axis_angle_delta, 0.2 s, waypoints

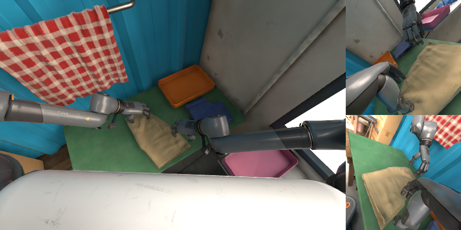R 351 -38 83, -1 1 -100, 40 92 1, 57, tips 17 10 123, 27 83 125, 6 84 125, -16 84 121. L 438 180 82, 2 0 -100, -42 91 -1, 60, tips 17 -9 124, 27 -87 125, 6 -84 125, -16 -84 121. Base. Head 2 62. Camera 114 2 741, 47 2 -88, 4 -100 0

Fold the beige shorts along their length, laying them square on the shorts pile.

right position: 0.7 0.5 -0.1; rotation: 0.04 0.00 1.00 13.5; gripper: 5.7; thumb: 0.0 0.0 0.0; index: 0.0 0.0 0.0; middle: 0.0 -0.1 0.0; ring: 0.0 0.0 0.0
left position: -1.6 0.0 -0.1; rotation: -0.03 -0.02 -1.00 6.8; gripper: 5.8; thumb: 0.0 0.0 0.0; index: 0.0 0.2 0.0; middle: 0.0 0.1 0.0; ring: 0.0 0.0 0.0
base: 0.0 0.0 0.1
head: -0.1 -0.2
